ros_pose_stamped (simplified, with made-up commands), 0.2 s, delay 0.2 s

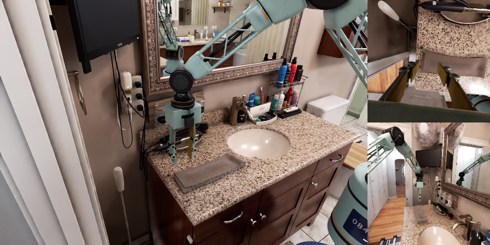R 651 -538 139, -1 1 -100, -100 4 1, 66. Base. Camera 1032 101 716, -45 -75 -49, -86 51 2
pose: {position: {x: 0.6515, y: -0.5383, z: 0.1394}, orientation: {x: -0.693, y: 0.721, z: 0.006, w: 0.001}}
gripper: {position: 0.0656}
base: {forward: 0.0000, left: 0.0000, turn_left: 0.000}

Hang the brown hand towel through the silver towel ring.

pose: {position: {x: 0.6544, y: -0.5397, z: 0.1029}, orientation: {x: -0.699, y: 0.715, z: -0.003, w: 0.003}}
base: {forward: -0.0001, left: 0.0000, turn_left: 0.000}
